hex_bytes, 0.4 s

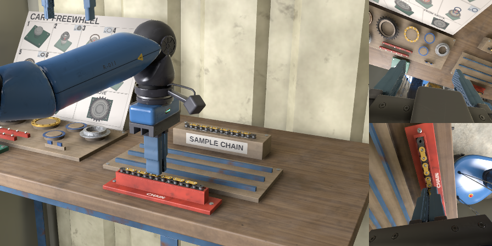R -50 361 850, 0 100 0, -46 0 -89, 6. L -264 127 1185, 0 100 0, 95 0 -30, 94. Base. Camera 420, 0 31 95, 100 0 0

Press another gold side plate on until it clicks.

8EA7FF85D800800800EAD800800800800800800000800800800
